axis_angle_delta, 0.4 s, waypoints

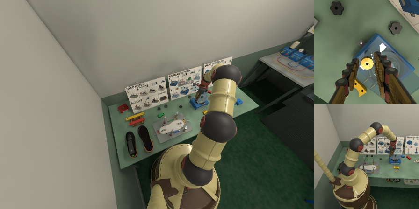R 618 -349 148, 0 0 -100, 84 -54 0, 33. Base. Camera 50 174 1014, 54 -10 -84, -18 -98 0

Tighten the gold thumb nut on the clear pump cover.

position: 0.1 0.0 0.1; rotation: 0.00 0.01 1.00 55.2
base: 0.1 0.0 0.0
